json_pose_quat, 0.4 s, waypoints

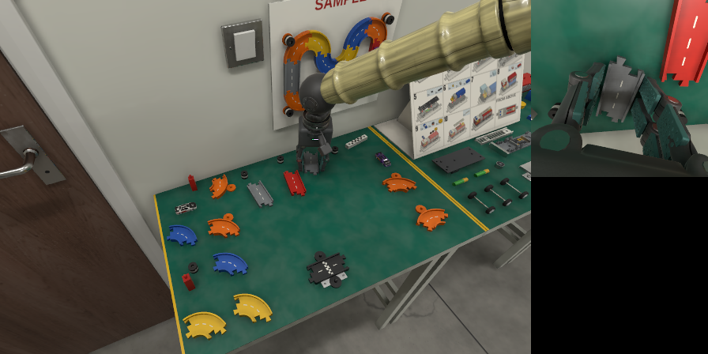R 826 -80 23, 13 -4 -99, 24 97 0, 46. Base. Camera 260 127 583, 69 -9 -72, -18 -98 -5
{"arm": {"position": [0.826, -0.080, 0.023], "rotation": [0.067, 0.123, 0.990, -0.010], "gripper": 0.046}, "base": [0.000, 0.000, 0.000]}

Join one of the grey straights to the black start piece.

{"arm": {"position": [0.825, -0.081, 0.031], "rotation": [0.066, 0.108, 0.992, -0.009], "gripper": 0.036}}
